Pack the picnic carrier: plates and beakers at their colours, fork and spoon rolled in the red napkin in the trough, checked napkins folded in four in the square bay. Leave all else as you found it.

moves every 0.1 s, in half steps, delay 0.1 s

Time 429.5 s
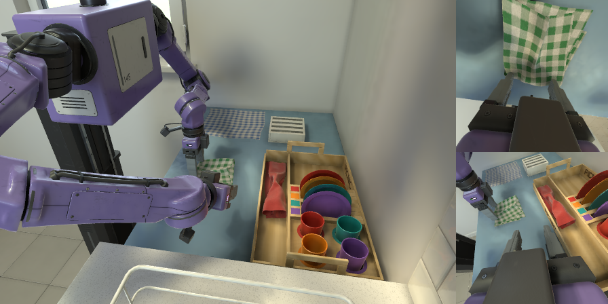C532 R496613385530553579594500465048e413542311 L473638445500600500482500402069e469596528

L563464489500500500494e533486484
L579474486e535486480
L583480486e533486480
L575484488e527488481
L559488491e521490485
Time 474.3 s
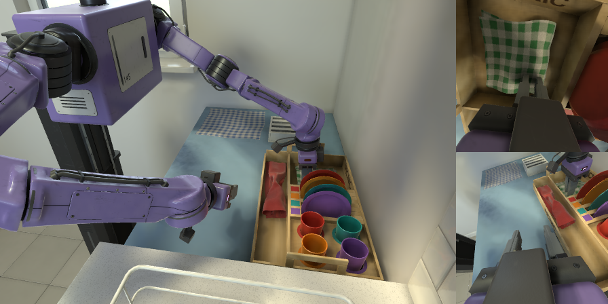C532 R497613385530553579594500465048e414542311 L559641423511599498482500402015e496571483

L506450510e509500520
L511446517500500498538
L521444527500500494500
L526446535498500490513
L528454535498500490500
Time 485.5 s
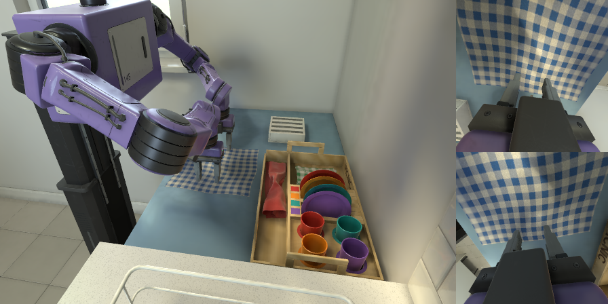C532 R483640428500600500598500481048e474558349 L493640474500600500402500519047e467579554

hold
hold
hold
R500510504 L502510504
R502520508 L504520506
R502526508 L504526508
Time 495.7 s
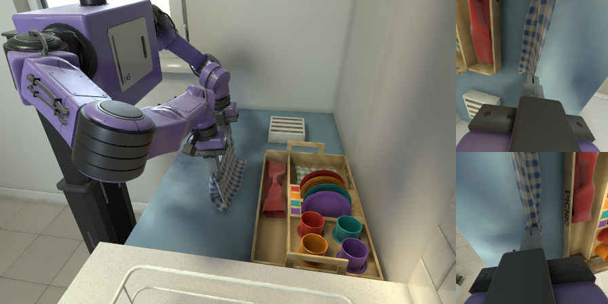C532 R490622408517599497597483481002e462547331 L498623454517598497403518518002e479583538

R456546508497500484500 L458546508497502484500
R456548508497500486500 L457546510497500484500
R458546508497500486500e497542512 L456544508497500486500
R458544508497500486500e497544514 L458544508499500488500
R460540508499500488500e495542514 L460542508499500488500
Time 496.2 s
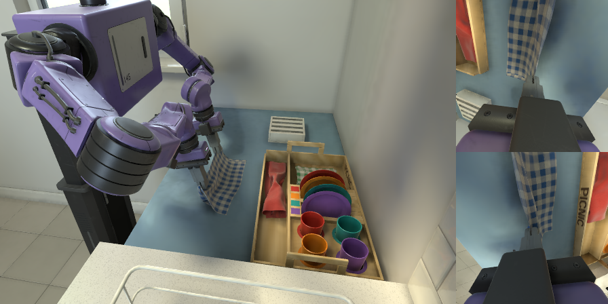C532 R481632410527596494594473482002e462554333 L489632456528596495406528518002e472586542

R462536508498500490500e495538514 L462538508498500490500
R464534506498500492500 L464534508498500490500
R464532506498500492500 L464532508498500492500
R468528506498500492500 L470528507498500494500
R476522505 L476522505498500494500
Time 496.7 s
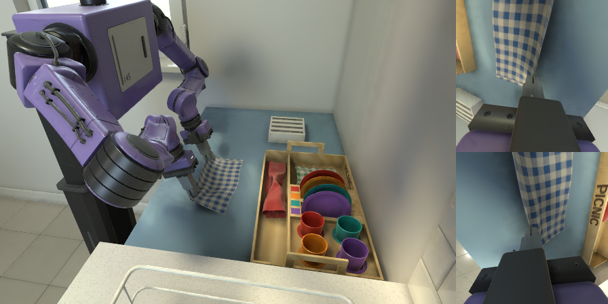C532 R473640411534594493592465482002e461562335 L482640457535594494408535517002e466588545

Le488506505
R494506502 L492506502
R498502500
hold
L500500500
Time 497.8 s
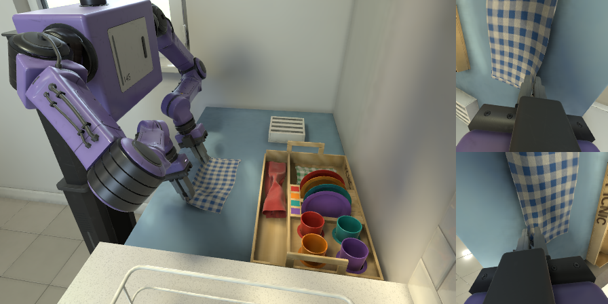C532 R469642412536593493591463482012e461565337 L478642458537593493409538517013e464589546

R498488500500500502500 L500488500500500504500
R498480500502500510500 L498480500502500510500
R498472500503500518500 L498470500503500518500
R506462498505500526511 L504462500505500526511
R514458497506500532500 L514458497506500532500e523498483
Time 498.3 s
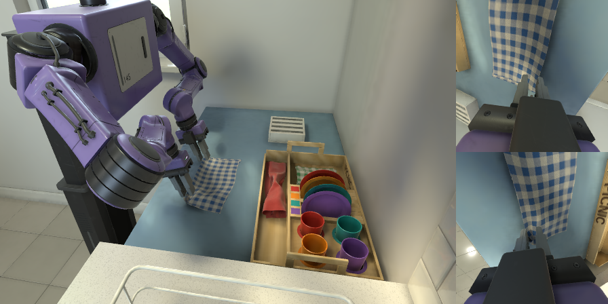C532 R469639412531595494593469482029e461563336 L478639458531595494407532517030e465588545

R526456495506500536518 L528458495508500534518e531498477
R538460492508500538500 L540460492508500536500e539496470
R544464492506500534509 L545464490506500534509e545492470
R542470494507500528500 L540470492507500530500e541488474
R530478495505500520500 L528478493503500522500e531490481
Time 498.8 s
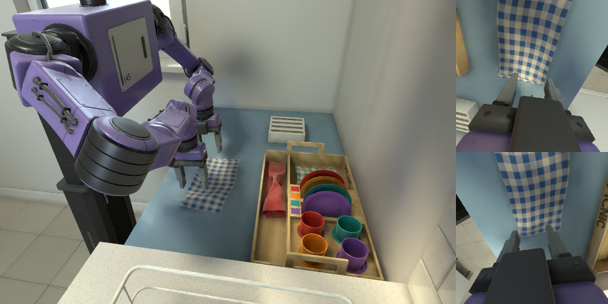C532 R475631410507600498598493482056e462553332 L485631457508600499402508518057e472587541

hold
hold
R502498500
hold
hold
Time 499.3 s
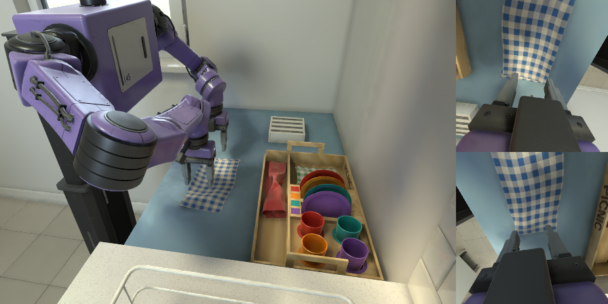C532 R478629410500600500598500481056e462550331 L487629456500600499402500518057e476586539

R506500502502494500500 L496500498500494500500
R514500505502484500500 L488500495498484500500
R524500507504472500500 L480500493496472500500
R532500510504464498503e504508506 L474500491496464500503e488508499
R538502510506458498500 L473502487494458500500e486512497
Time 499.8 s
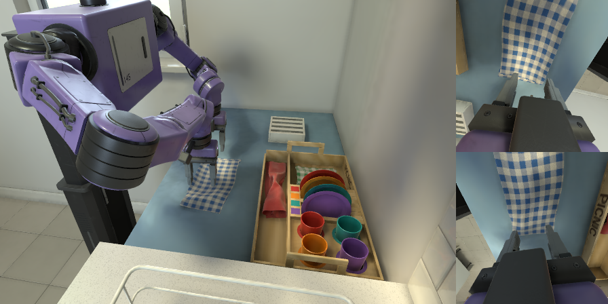C532 R481629411500600501600501491056e463550332 L485629456500600498400501509058e476586539

R537502512506456500500 L471502485494456500500e484514495
R537502514506454500500 L471502481494454500500e486514493
R535502516506454500500 L473502481494454500500e488514491
R533504520506454500500 L475504479494454500500e488516489
R529504519506456502500 L477504479494456500500e487518487
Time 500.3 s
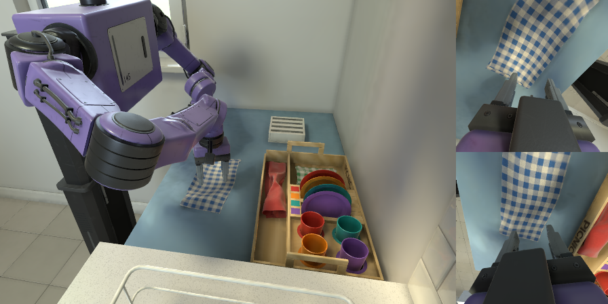C532 R489629414498600505597500526059e464552334 L479629452502600494403501474060e472589537

R527504521506456502500 L481504477494456498500e487518483
R527504523506456502503 L483504475494456498503e487518483
R523506523506456502500 L485506475494454498500e487520479
R521506525506454502500 L487506473494454496500e487520477
R519506525506454502500 L491506474494454496500e487520475
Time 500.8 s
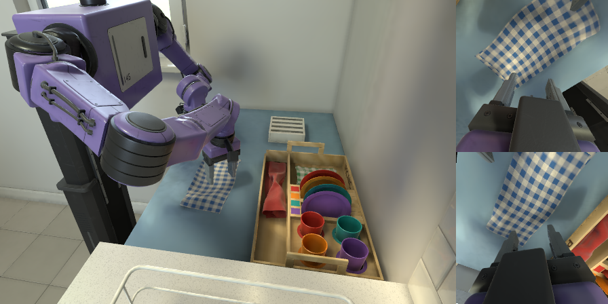C532 R494630418494600508585501552062e467554338 L476630447505600492415500447063e470592534

R517506525506454502500 L491506472494456496500e485520473
R513508525506456504500 L495508474496456496500e485520471
R511508525504456502500 L495508472498456498500e486522467
R511508525502454502500 L499510472498454498500e488520463
R509508524500454500503 L501510474498454500503e488520463
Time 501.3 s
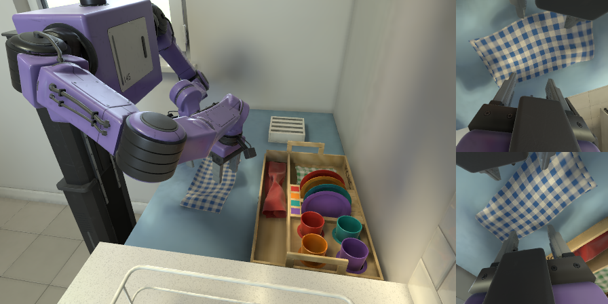C532 R497632424489599508562500579062e471557344 L475632441511599492439500421063e467597527

R507510524500454500500 L503510474500454500500e488518463
R503510524500456500500 L505510474500454500500e486518461
R501512522500454500500 L507510476500454500500e486516463
R499514520500456500500 L507512478500456500500e486516467
R497518516500464498500 L509518482500466498500e489512475
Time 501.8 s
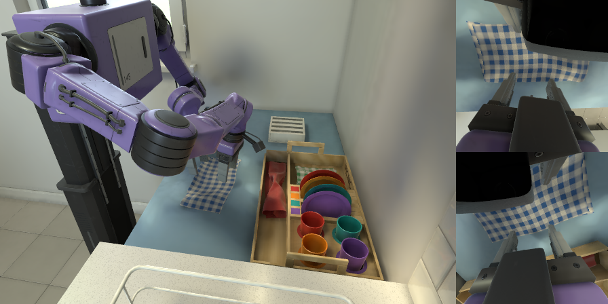C532 R498634428486599504533501594065e474559351 L476634436513599496468500405066e464601519

R495524512500476498500 L509524486500476498500e493506484
R494526508 L508526492500486498500e496502494
R496524506500494500500 L504522494e498500500
R498516502 L502516498
hold
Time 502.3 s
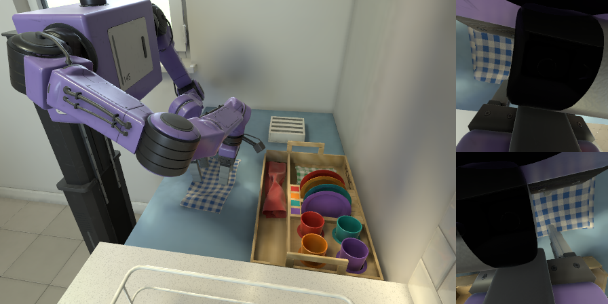C532 R497639430487599503522501598065e474562353 L477639434514599498478501402066e463602517

hold
hold
hold
R500510500 L500508500
R500518500 L500518500
R500524500 L500524500
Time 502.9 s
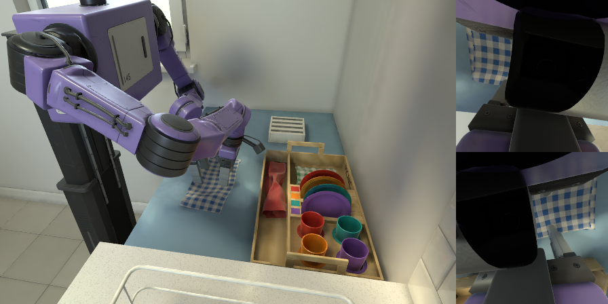C532 R497640430487599502522500598065e474562354 L477640434514599497478501402066e463602518

R500524500 L500524500
R500522500 L500520500
R500518500 L500518500
L500512500
hold
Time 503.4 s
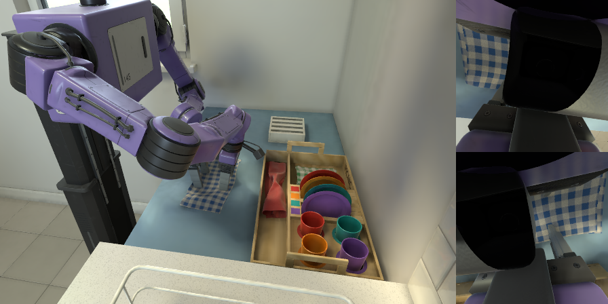C532 R497644430487599503522500598065e474564355 L477644434514599497478501402065e464601518

hold
hold
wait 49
R500504498500500500494 L502504500500500500494
hold
R502504498500500500494 L504504500500500500494
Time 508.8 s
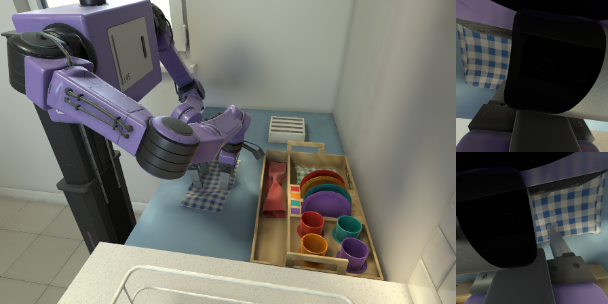C532 R497644430487599503522500598059e474564355 L477644434514599497478500402061e464601519

hold
R504504498500500502494 L506504500500500500494
R506504498
R506504498500500502494 L506504500500500500494e496504498
Le494504498
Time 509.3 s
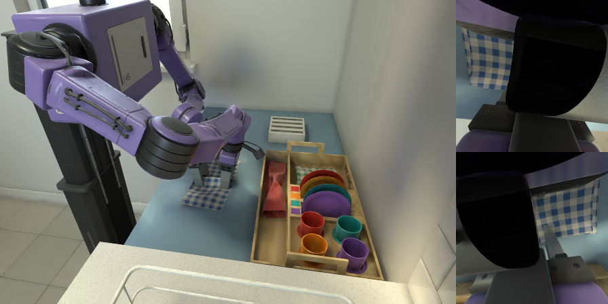C532 R497644430487599503522500598047e474564355 L478644434514599497478500402049e465601519

R502504498500500500494 L504504500500500500494
hold
R502504498500500500497 L502504500500500500496
hold
L502504500500500500497
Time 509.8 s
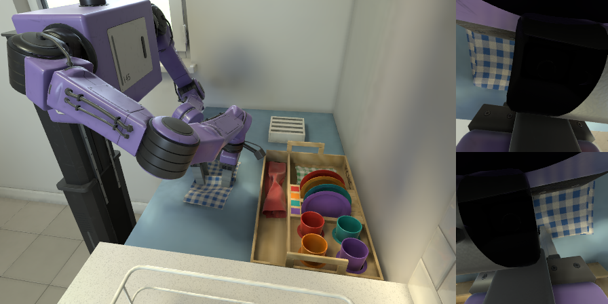C532 R498644430487599503522500598032e474564355 L478644434514599497478500402034e464601519

hold
hold
R502504498500500500494 L502504500500500500494
L504504500
R504504498500500500494 L504504500500500500494
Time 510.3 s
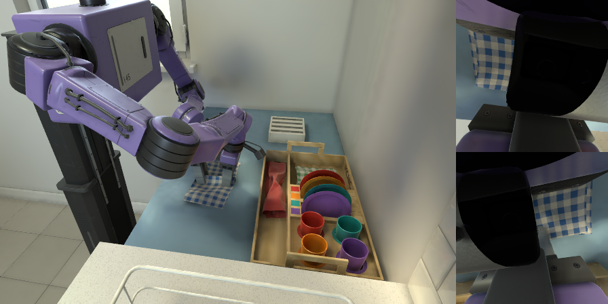C532 R498644430487599503522500598026e474564355 L478644434514599497478500402025e464601518

L506504498
R504504498500500500494 L506504498500500500494
R504504498
R504504498500500500495 L504504500500500500495
hold
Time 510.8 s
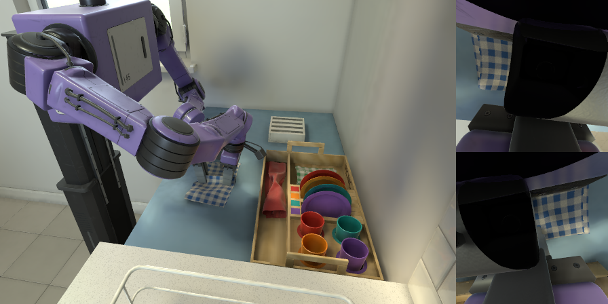C532 R498644430487599503522500598013e474564355 L479644434514599497478500402009e464601518

R504504498500500500496 L502504500500500500497
hold
R502504498500500500496 L500506500
hold
L500506500500500500497
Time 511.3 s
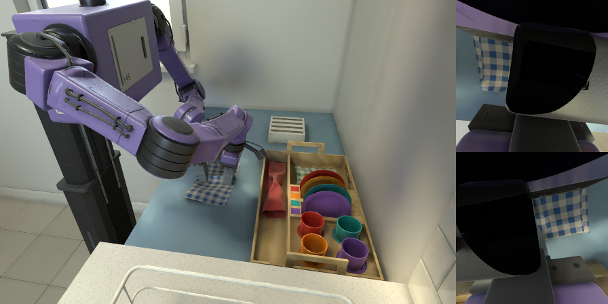C532 R498644430487599503522500598012e474564355 L479644434514599497478500402005e464601518

hold
hold
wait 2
R502502498500502500490 L498502500
R502500498
L498500500
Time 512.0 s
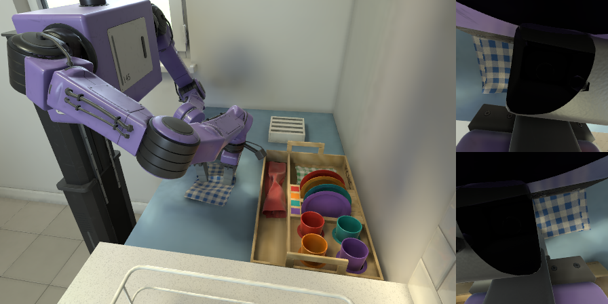C532 R498644430487599503522500598011e474564355 L479644434514599497478500402003e465601518

R502500498
hold
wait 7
R502496500 L498498500
R502490500 L500492500
R502480500e500494496 L500482500
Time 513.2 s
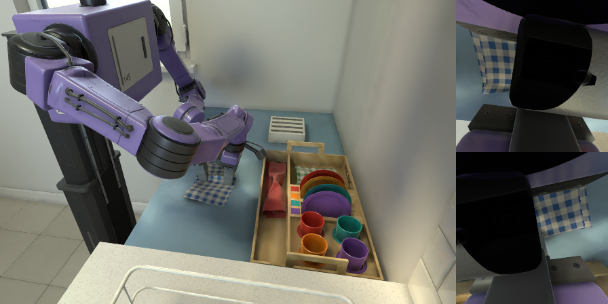C532 R499644430487599503522500597011e474564355 L479644434514599497478500402003e465601518

R502474500e502492496 L500474500
R502470500e502488494 L500470500
R502468498e504486496 L502470500
R502472500 L502474500
R502478500 L500478500
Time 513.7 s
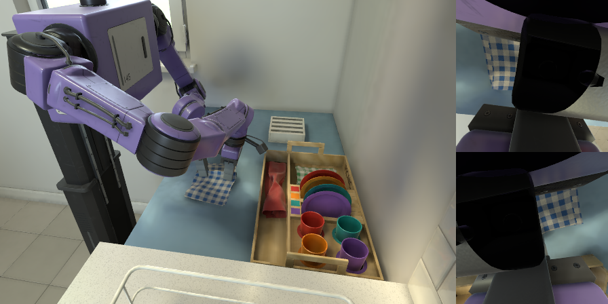C532 R499638430487599503522500597011e474562354 L480638434514599497478500402003e465601518

hold
hold
hold
hold
R502488500 L502488498e494504494
R502474500 L504474498
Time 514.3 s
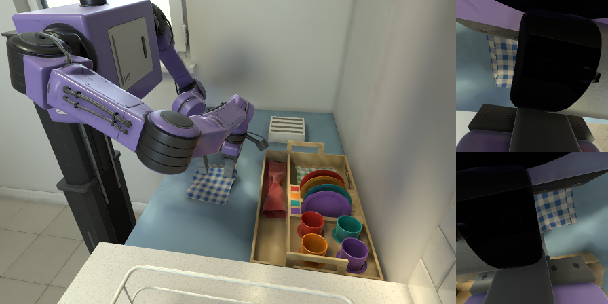C532 R499636430487599503522500597011e475561353 L480636434514599497478500402003e465601517

R506454498 L506456498
R508442498 L506442500e523492485
R510432498 L510434500e545480486
R512430499 L512430501e567466487
R516430499498504500500 L516430501502506500500e580452494
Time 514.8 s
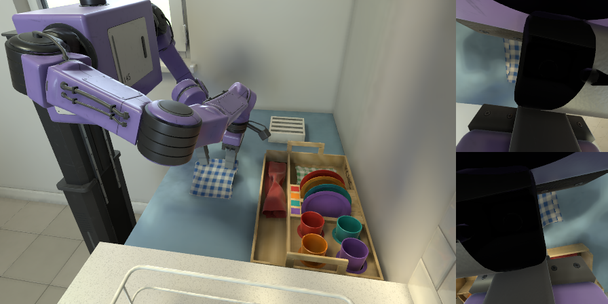C532 R501625429487599504522499597011e476554352 L481625434514599497478500402003e470599514

R520432497498512502500e506464496 L522432503502512502500e586442500
R524438495500518502500 L528438507502518502500e582438508
R528446493500524500500 L531446512500524502500e569440515
R530458491500532500500 L537458514500530500500e551448524
R530468491500538500500 L541468516500538500500e537458530
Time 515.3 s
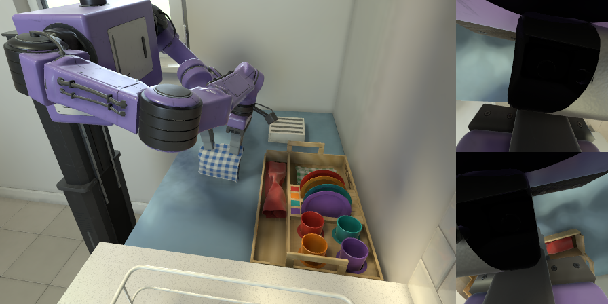C532 R505613429487599504532500595011e477548351 L486613435514599495468500405003e484589515

R530476491500542500500 L543476516500540500500e527464531
R530478491500542500500 L543480516500542500500e522466533
R530480491500542500500 L545480516500542500500e519466531
R528480491500542500500 L547482516500544500500
R528482493500542500500 L547482516500544500500
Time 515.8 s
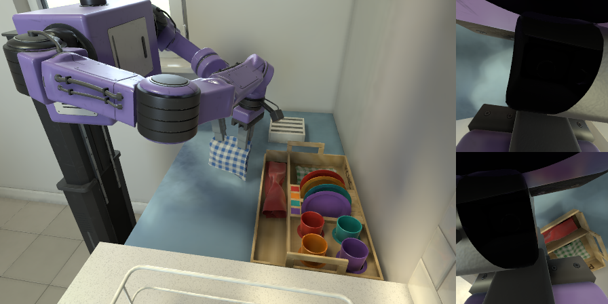C532 R511608427488599508558500581011e477544350 L495608438512599492442500418003e490582521

R526482493500542500500 L547482516500542500500
R526484495500542500500 L547482514500542500500
R526484495500542500500e500486498 L547484514500542500500e507482516
R524484495500542500500e498488496 L549486512500542500500
R524484495500544498500e498488496 L551486512500542500500
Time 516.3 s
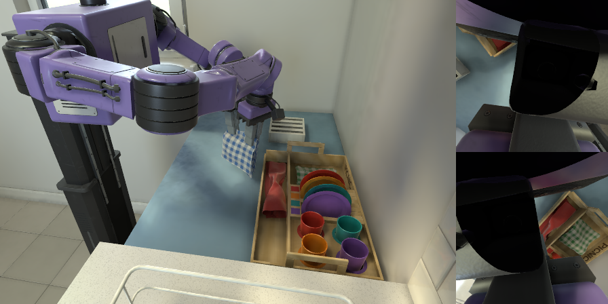C532 R517605426491599511580500560003e477540349 L505605441509599489420500440003e490579526

R524486495498544498500e500486500 L549486512500544500500e510482508
R524486497498542500500 L549486512500544500500e514476511
R524488499500542500500 L550488510500544498500
R524488501500542500500 L552488510500542500500
R524490501500542500500 L552490508500542500500
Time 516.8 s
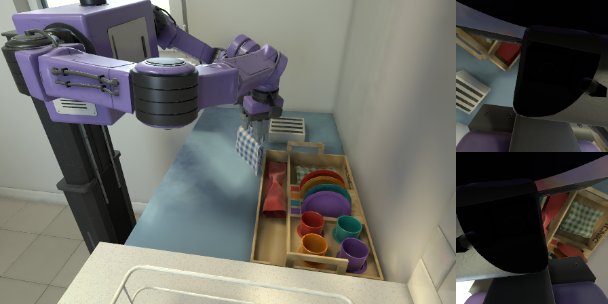C532 R522602425496599513595500530003e478537349 L516602444504599486405500470003e493574528

R522492501500544500500 L552490507500542500500e514480497
R522494501500544500500 L552492507500542498500e516480495
R524494501500544500500 L552494507500542498500e516476497
R524494503500542500500 L552496505500542498500e516478493
R522494503500540500500 L550496504500542500500
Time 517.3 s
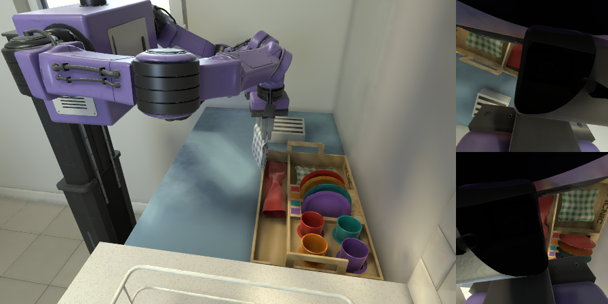C532 R527600426499599514600501500003e479534351 L527600445500599486400500499003e496570527

R518496505500536498500 L544498504500536500500
R514496503500528498500 L534498502500528500500
R508498502500518500500 L520498501500518498500
L510498500
hold
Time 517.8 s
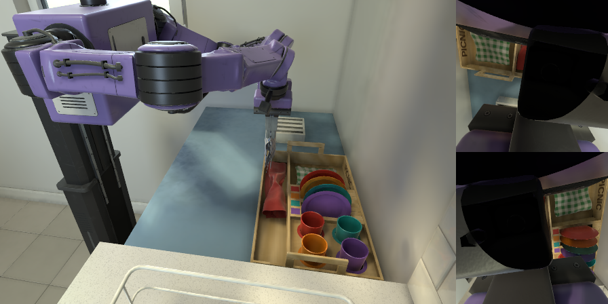C532 R530600426502599513598500482003e479532352 L533600445497599486402500518003e497569525

R500500500
hold
hold
hold
hold
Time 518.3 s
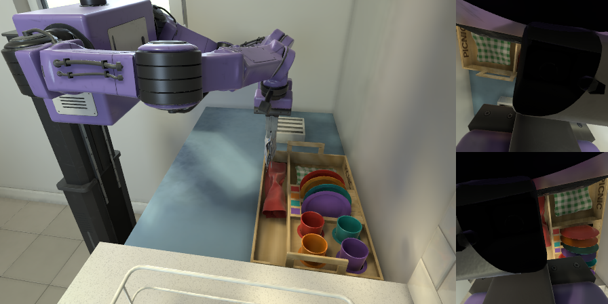C532 R530600426502599513598500481003e479532352 L534600445498599486402501518003e497569525

hold
hold
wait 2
R514498497500500496500e502508502 L514500497500500496500
R532498494498500492500e502508504 L532498494498500492500e506492492
R557496489497500486500e506508510 L557496489497500486500e511486488
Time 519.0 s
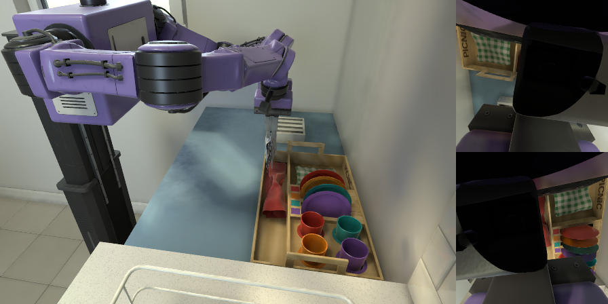C532 R530600426503599513598500482003e479532352 L534600445498599486402501518003e497569524

R575496486495502480500e507506516 L575494488497500482500e511488483
R587494484495502478500e509506520 L587494484495500478500e511490477
R591494482495500476500e509506522 L593494484495500476500e513482479
R593492482495500476500e509506524 L595492483495500474500e513482477
R593494482495500476500e509508524 L593492482495500474500e511486475
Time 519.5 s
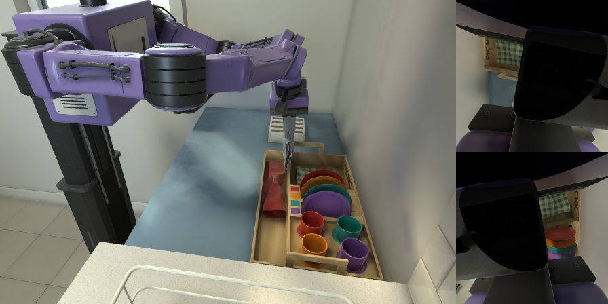C532 R545599424514598511598488481003e481534356 L548599443509598484402512518003e500566521

R589498482495500476500e509510526 L589496482495500476500e509494470
R585502482497500476500e509512526 L585500484495500478500e507498470
R581506484497500478500e509514526 L581506486495500478500e505500470
R577508484497500480500e509516528 L577508486495500478500e505500470
R575510486495500480500e508518532 L575510486497500480500e503498470
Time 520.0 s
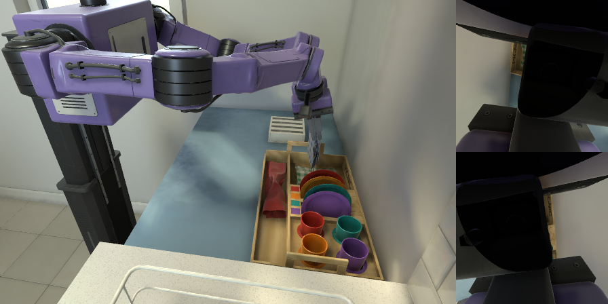C532 R562599420529595508595473482003e483536362 L566599440524595481405528518003e502564514

R573510485495502480500 L573510485497500480500e504498468
R573510485497502480500 L573510487497500480500e504496468
R571510485497500482500 L571510487495500480500e506496468
R561510487497500484500 L563510489497500484500
R549508490497500486500 L549508490497500486500
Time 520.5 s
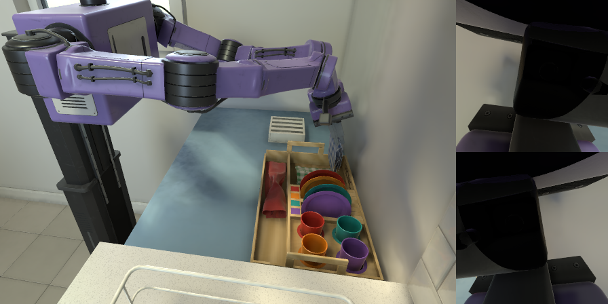C532 R579602417542591506590460483003e485541371 L582602437537590479410541517003e503563506

R530504495 L530504493
R516502497
hold
hold
hold
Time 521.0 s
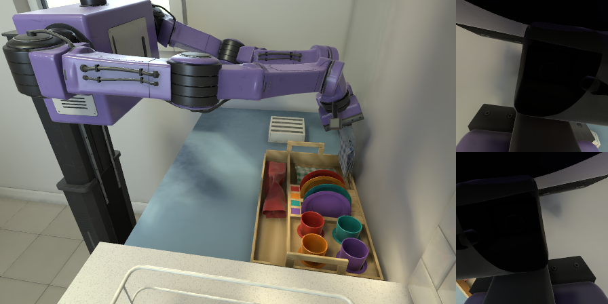C532 R584603416546588505588455483003e485541374 L588602436542588478413546516003e503562505

hold
hold
hold
hold
hold
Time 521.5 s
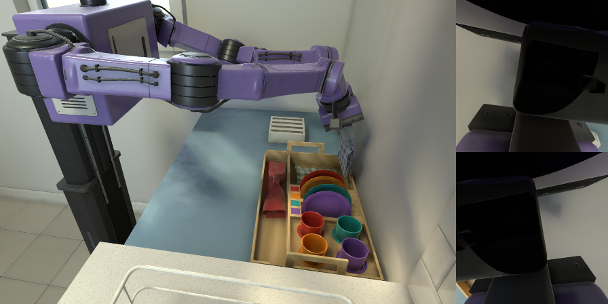C532 R584603416546588505588455483003e485541374 L588603436542588478413546516003e503563505

hold
hold
hold
hold
hold
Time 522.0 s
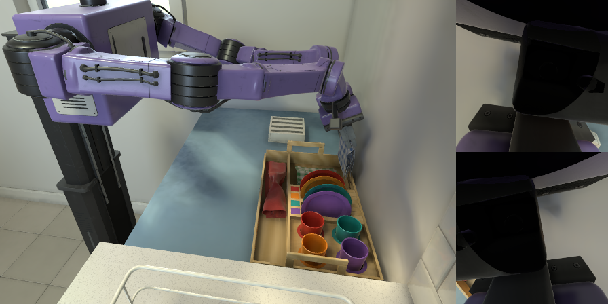C532 R584603416546588505588455483003e485541374 L588603436542588478413546516003e503563505

hold
hold
R498506498 L500506498
R496514496 L498514496
R494526494 L496526494
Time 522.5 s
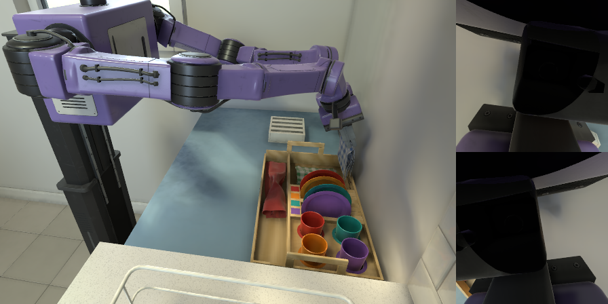C532 R584603416546588505588455483003e485542374 L588603435542588477413546516003e503563505

R494534492 L494534492
R490538492 L490538494
R484538495 L484538495e490524502
R476534499 L476536499
R470532503 L470532503
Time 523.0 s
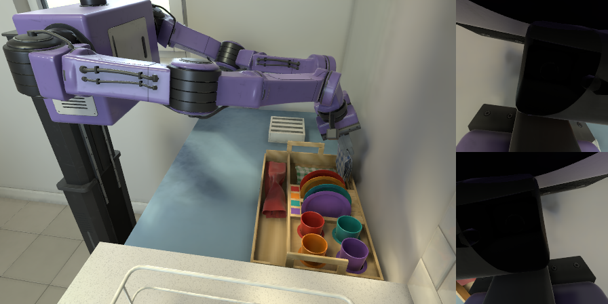C532 R583609415546588505588455483003e485544372 L586609434542588478413546516003e502565504

R468528504 L468528504
R466528506e493510474 L468528508
R466528506 L468528508
R466530506 L466530508
R468530506 L466532506
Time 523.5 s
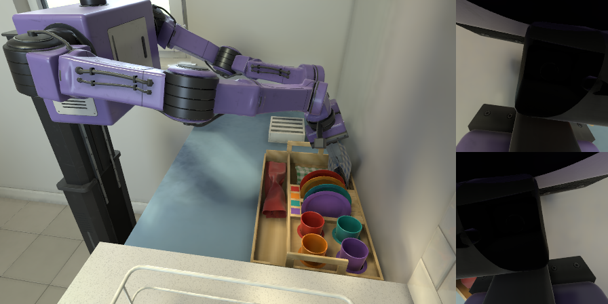C532 R576615416547588505588455483003e484545367 L580615435542588478413546516003e500570509

R466532506 L466534506
R466534506 L466534506e483524519
R466534504 L466534506
R472530505 L472530507
R476524505 L478524505
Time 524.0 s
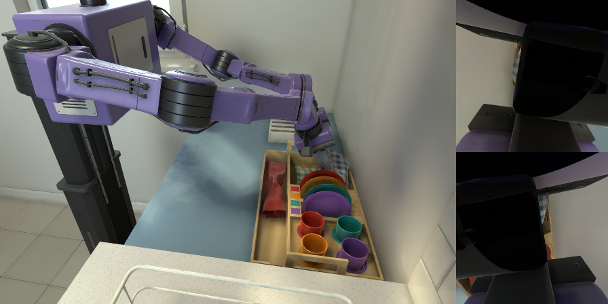C532 R569622417547588505588455483003e483546363 L573622436542588477413546516003e497574514

L486514503
hold
R498502500
L500500500
hold
